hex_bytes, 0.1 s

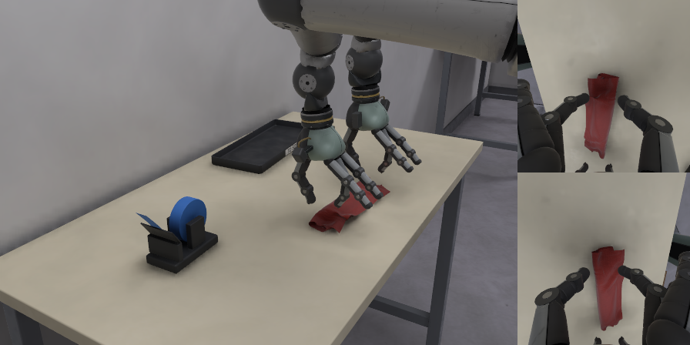R 240 449 1099, 10 99 -6, 81 -11 -57, 42, tips 0 -31 145, 23 102 129, 0 29 147, -23 101 131. L 120 449 930, 10 99 -7, -81 12 57, 42, tips 0 30 145, 23 -101 130, 0 -29 146, -23 -103 129. Base. Camera 510, -1 39 92, 100 2 0

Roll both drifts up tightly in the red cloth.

80583A7E48977F07FFA9B8008008008008008008008008008008037F48127C37E176B805802A9C800800800800800800800800800800800800800800800
